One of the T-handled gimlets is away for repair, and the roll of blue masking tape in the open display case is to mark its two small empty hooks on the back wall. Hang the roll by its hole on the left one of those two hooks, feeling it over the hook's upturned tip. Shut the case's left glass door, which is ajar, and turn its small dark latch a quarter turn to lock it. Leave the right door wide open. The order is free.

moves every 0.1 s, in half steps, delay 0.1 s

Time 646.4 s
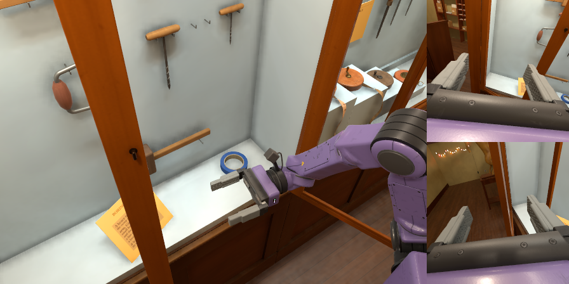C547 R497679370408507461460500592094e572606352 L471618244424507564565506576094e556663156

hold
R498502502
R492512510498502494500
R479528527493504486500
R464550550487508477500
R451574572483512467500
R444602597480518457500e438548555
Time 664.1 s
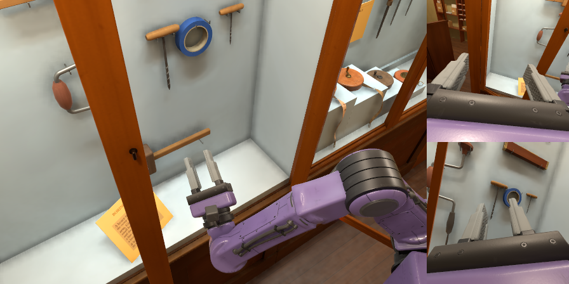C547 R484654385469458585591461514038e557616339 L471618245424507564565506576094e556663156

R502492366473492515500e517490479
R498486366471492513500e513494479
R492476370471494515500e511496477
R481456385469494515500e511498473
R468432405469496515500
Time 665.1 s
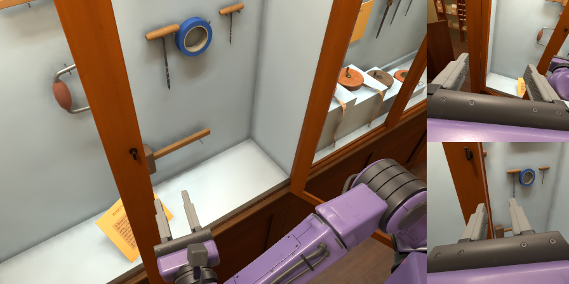C547 R474632344469490595595491530038e561614332 L471618244424507564565506576094e556663156

R498496500e478508537
R488476499496500502500e479510525
R468440495488502507500
R454414494484502509500
R454414494484502507503
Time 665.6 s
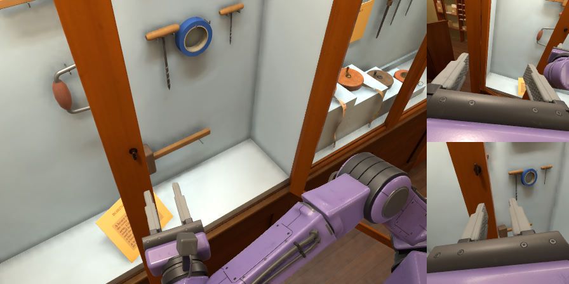C547 R469623343470495595595496530038e555617336 L471618245424507564565506576094e556663156

R464432494488500505500
R474450497492500504500
R486470497
hold
R498496500
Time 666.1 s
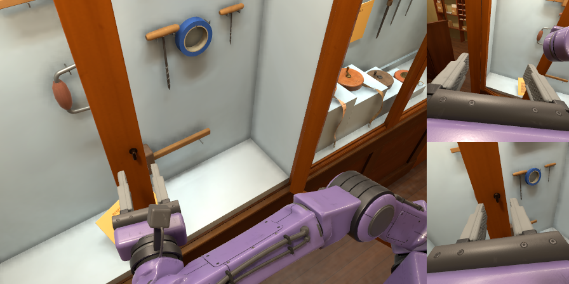C547 R463612342471500596596500529041e551622332 L471618244424507564565506576094e556663156

hold
hold
R500500502500500500490
R497500512
R493500524500500500485
R488500541500498500500
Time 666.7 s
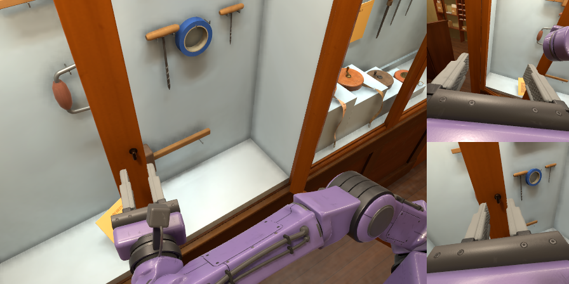C547 R463612343471500596596500529031e551621333 L471618244424507564565506576094e556663156

R486500549
R486500545
R489500532
R495500516
R498498506
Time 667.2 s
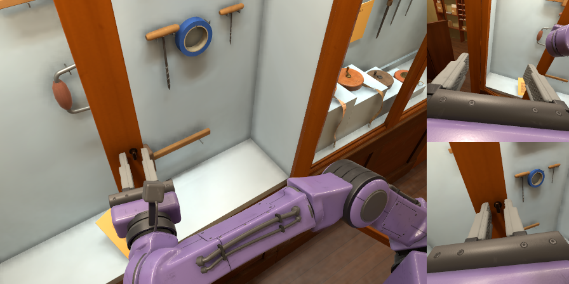C547 R460613352470500595595500530025e550621338 L471618245424507564565506576094e556663156

hold
R500498500500500500475
hold
hold
hold
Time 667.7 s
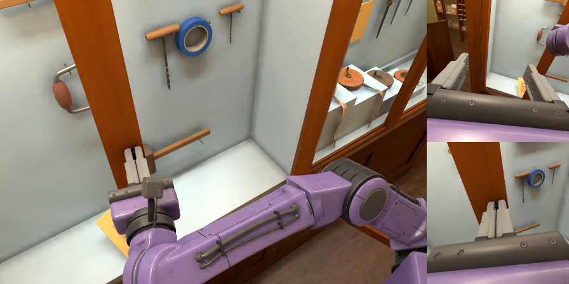C547 R460612352470500595595500530006e550621339 L471618244424507564565506576094e556663156

R498500502
R495500512500496500500
R489500528500492500500
R482500551500488500500
R475500567500484500500
R467500580500482500500
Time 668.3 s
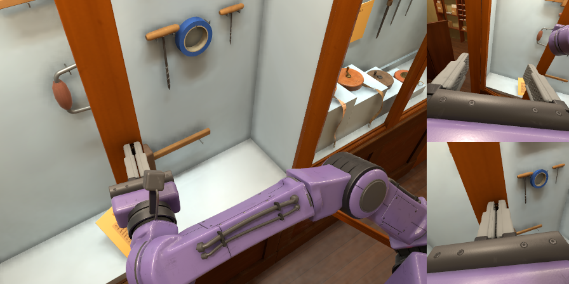C547 R459612356466500594594500534006e551620344 L472618244424507564565506576094e556663156

R462500586500480500500
R460500584500480500500
R457500580500480500500
R463500568500484500500
R466500558500486500500
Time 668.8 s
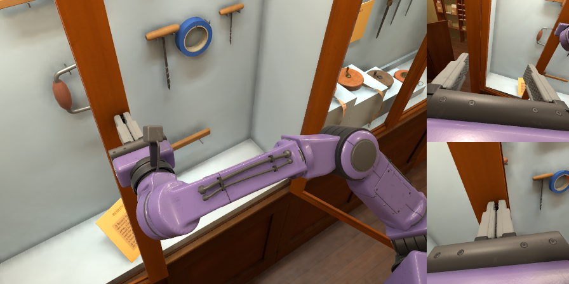C547 R451612375452500588588500548006e553621362 L471618245424507564565506576094e556663156

R476500541500490500500
R481500529500494500500
R491500514
hold
hold
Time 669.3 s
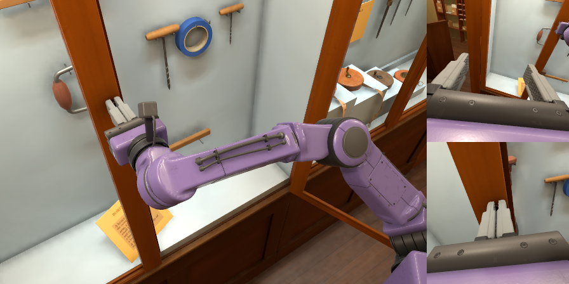C547 R445612384445500583583500555006e552624369 L472618244424507564565506576094e556663156

R496500504
hold
R496500504502500498500
R498500502507500488500
R498500500519500473500
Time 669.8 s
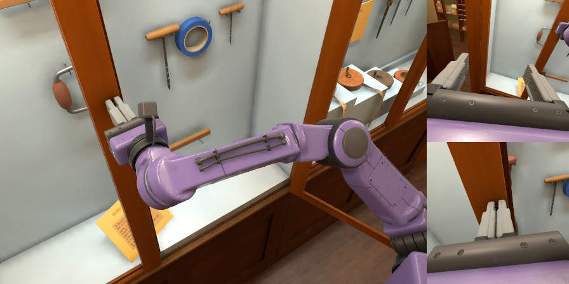C547 R445612384445500584584499555006e553624369 L471618244424507564565506576094e556663156

R498500500538500444500
R498500500554500418500
R498500500568500399500
R498500500571500391500
R498500500573500389500
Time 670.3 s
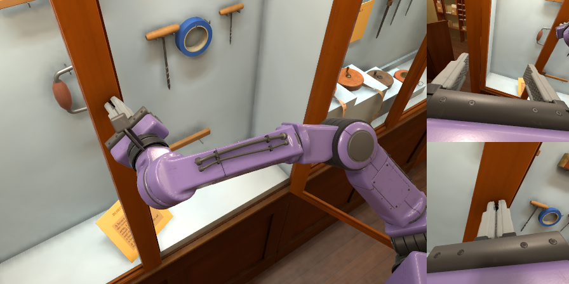C547 R445612384445500584567441544006e554621366 L471618244424507564565506576094e556663156

R498500500571500391500
R498500500564500403500
R498500500553500420500
R498500500534500450500
R498500500517500475500
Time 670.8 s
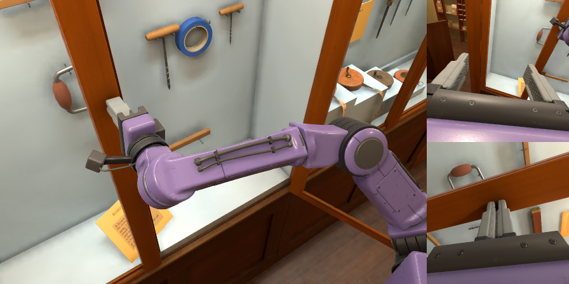C547 R445612384445500584504400503006e556618362 L471618244424507564565506576094e556663156

hold
hold
hold
R498502500502500498526
hold
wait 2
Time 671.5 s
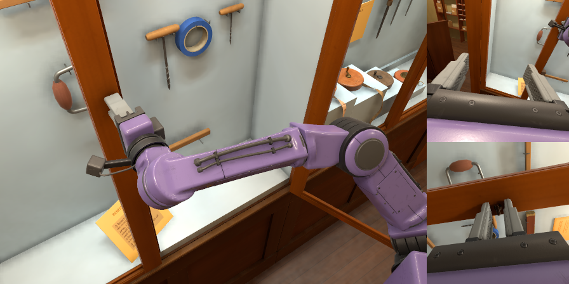C547 R445612384445500584499400499032e556618361 L471618244424507564565506576094e556663156

R506498496500500500503
R513498485
R523498469500500500506
R532498453
R539496438500500500509
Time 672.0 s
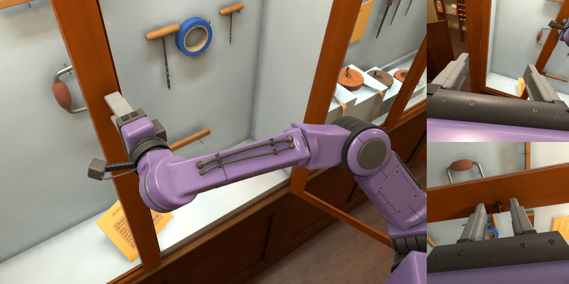C547 R447612380445500583499400499041e558616360 L471618245424507564565506576094e556663156

R547492428
R547490428500500500507
R543488436
R534490450500500500503
R524494465
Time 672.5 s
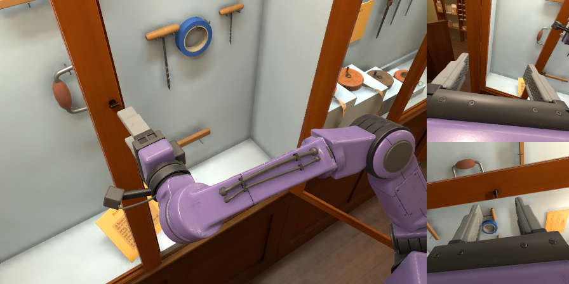C547 R457610366445499583499400498060e564610354 L471618244424507564565506576094e556663156

R513498479
hold
R502500498
hold
hold
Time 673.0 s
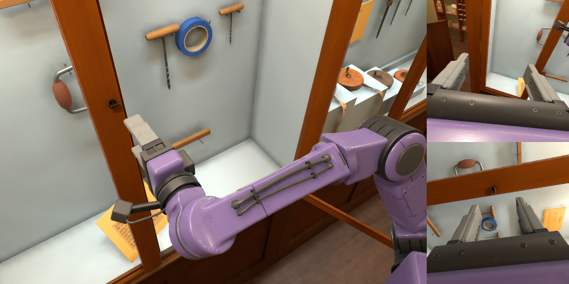C547 R460610362445500583499400499060e566609353 L471618244424507564565506576094e556663156

hold
hold
hold
hold
hold
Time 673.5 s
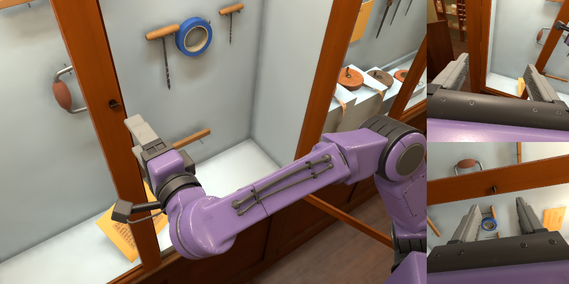C547 R460610362445500583499400499060e566609353 L471618244424507564565506576094e556663156

hold
hold
hold
hold
hold
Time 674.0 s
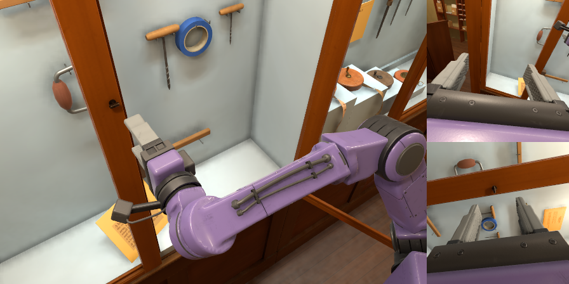C547 R460610362445500583499400499060e566609353 L471618244424507564565506576094e556663156

done
